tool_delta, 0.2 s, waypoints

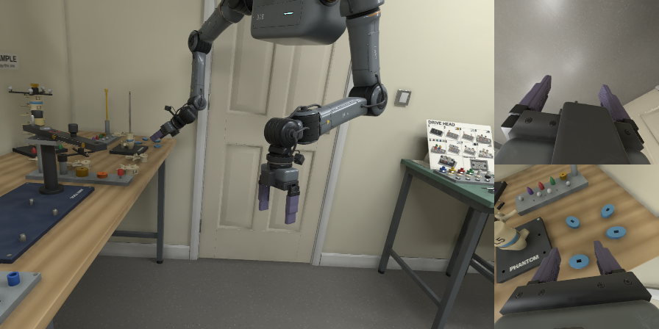R -422 341 1446, -75 64 18, 23 0 97, 64. L 113 329 690, 6 99 -8, -58 11 81, 94. Base. Camera 1213, 3 29 96, 99 -11 0

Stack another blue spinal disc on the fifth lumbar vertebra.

R484498511 L500499500 B500500500
